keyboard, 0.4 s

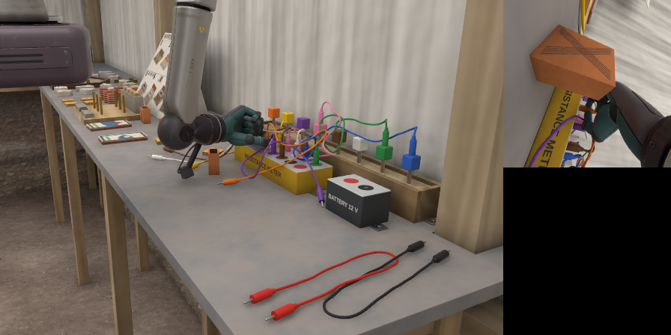R 46 279 1069, 96 26 7, -3 -16 99, 0, tips 14 36 106, 19 56 109, 6 45 63, -10 43 56, -22 42 51. Base. Camera 352, 0 31 95, 100 -1 0

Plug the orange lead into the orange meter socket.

> f12 s2
